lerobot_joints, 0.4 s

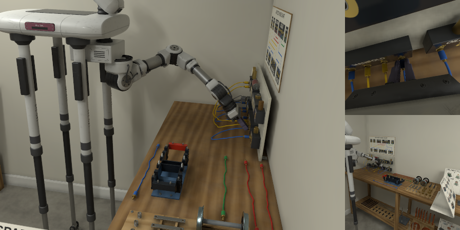R joints -57 105 110 105 120 42 -66, 876 69 68, 66 -1 -75, -2 -100 0, 12. Torso joints 683. Base. Camera 740 -1475 717, -14 92 -37, 98 17 4
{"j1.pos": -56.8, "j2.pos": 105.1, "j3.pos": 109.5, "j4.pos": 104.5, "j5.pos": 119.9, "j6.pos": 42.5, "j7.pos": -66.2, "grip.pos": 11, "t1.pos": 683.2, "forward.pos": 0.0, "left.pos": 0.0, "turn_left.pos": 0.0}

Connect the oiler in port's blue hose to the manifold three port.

{"j1.pos": -57.0, "j2.pos": 105.1, "j3.pos": 109.5, "j4.pos": 104.7, "j5.pos": 120.1, "j6.pos": 42.4, "j7.pos": -66.2, "grip.pos": 23, "t1.pos": 683.3, "forward.pos": -0.1, "left.pos": 0.0, "turn_left.pos": 0.0}
